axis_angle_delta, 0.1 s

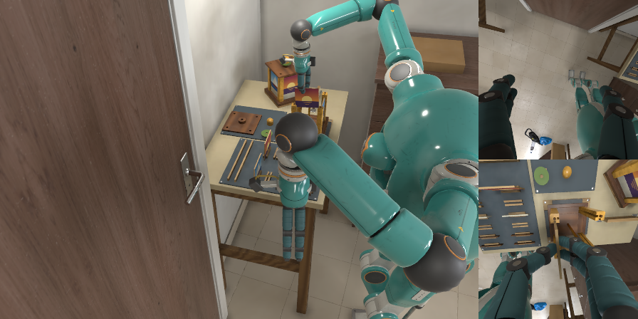R 334 -459 224, -8 -5 -100, -23 -97 7, 0, tips 0 -9 145, 12 7 147, -12 8 146. L 399 351 417, 0 -1 -100, 0 -100 1, 126, tips 0 75 145, 12 -74 147, -12 -74 147. Base. Camera 430 937 1111, 9 -74 -66, -100 -7 -5

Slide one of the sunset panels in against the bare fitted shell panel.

right position: -0.2 0.0 -0.2; rotation: -0.48 -0.81 -0.33 1.5; thumb: 0.0 1.2 -0.6; index: 0.0 -1.1 -0.4; middle: 0.0 -0.8 -0.4
left position: 0.0 0.0 0.0
base: 0.0 0.0 0.0
